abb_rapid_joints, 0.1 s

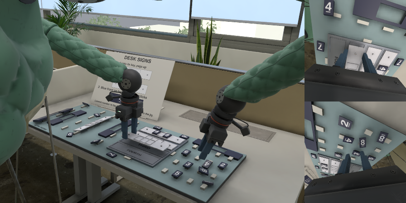R joints 71 97 -118 123 80 -35 -72, 397 -534 82, 13 31 -94, -99 -5 -15, 30. L joints 77 -2 -115 92 74 -66 -20, 552 -268 55, 0 0 -100, 87 -50 0, 44. Torso joints 817. Camera -483 -435 560, 94 8 -34, 9 -100 3
T_ROB_R: MoveAbsJ [71.3,96.8,-117.6,122.7,80.0,-35.5,-72.2], vmax, fine, tool0;
T_ROB_R: g_MoveTo 30.0;
T_ROB_L: MoveAbsJ [76.9,-1.8,-115.4,92.3,74.3,-65.9,-19.5], vmax, fine, tool0;
T_ROB_L: g_MoveTo 44.0;
Set_torso [817.1];

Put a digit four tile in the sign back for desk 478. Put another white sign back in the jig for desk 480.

T_ROB_R: MoveAbsJ [69.8,100.7,-118.5,122.7,82.7,-30.4,-72.0], vmax, fine, tool0;
T_ROB_L: MoveAbsJ [76.6,-2.0,-115.5,91.8,74.4,-65.9,-20.2], vmax, fine, tool0;
T_ROB_L: g_MoveTo 37.9;
